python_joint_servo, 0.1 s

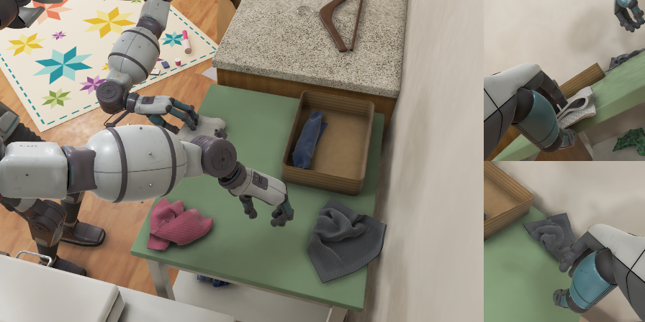R joints 137 39 -124 88 -107 41 -124, 901 -210 120, 0 0 -100, 100 9 0, 34, tips 21 31 153, 30 85 154, 6 85 154. L joints 93 48 -116 135 -36 -99 108, 581 126 13, 70 5 -71, -71 -5 -71, 38, tips 22 -29 153, 30 -87 154, 6 -88 155. Torso joints 407. Camera 1004 -855 1079, -16 63 -76, 97 23 -1
right.servo_j([2.383, 0.682, -2.172, 1.532, -1.874, 0.723, -2.156])
right.gripper.move(0.034)
right.move_thumb(0.021, 0.031, 0.153)
right.move_index(0.030, 0.085, 0.154)
right.move_middle(0.006, 0.085, 0.154)
left.servo_j([1.621, 0.839, -2.031, 2.352, -0.626, -1.733, 1.890])
left.gripper.move(0.038)
left.move_thumb(0.022, -0.029, 0.153)
left.move_index(0.030, -0.087, 0.154)
left.move_middle(0.006, -0.088, 0.155)
torso.move(0.407)

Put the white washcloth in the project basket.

right.move_thumb(0.021, 0.030, 0.153)
right.move_index(0.030, 0.084, 0.154)
left.servo_j([1.639, 0.852, -2.003, 2.373, -0.543, -1.705, 1.874])
left.gripper.move(0.031)
left.move_thumb(0.022, -0.033, 0.153)
left.move_index(0.030, -0.083, 0.154)
left.move_middle(0.006, -0.083, 0.155)
